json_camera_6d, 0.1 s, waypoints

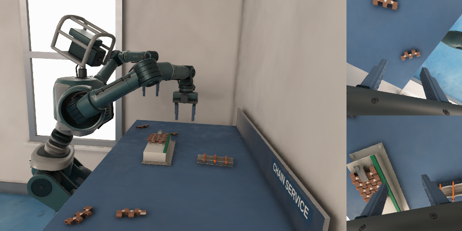R 53 11 1277, -3 97 23, 98 7 -16, 64. L -129 -121 1561, -5 97 22, -97 1 -26, 64. Base. Camera 446, 5 -97 -23
{"right": {"position": [0.053, 0.011, 1.277], "rotation": [0.172, -0.225, 0.959, 0.984, 0.072, -0.160], "gripper": 0.064}, "left": {"position": [-0.129, -0.121, 1.561], "rotation": [0.251, 0.228, -0.941, -0.967, 0.013, -0.255], "gripper": 0.064}, "base": [0.000, 0.000, 0.000]}

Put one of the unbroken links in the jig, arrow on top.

{"right": {"position": [0.049, 0.007, 1.306], "rotation": [0.115, -0.237, 0.965, 0.993, 0.059, -0.104], "gripper": 0.064}, "left": {"position": [-0.137, -0.109, 1.586], "rotation": [0.410, 0.223, -0.885, -0.911, 0.053, -0.409], "gripper": 0.064}, "base": [0.000, 0.000, 0.000]}
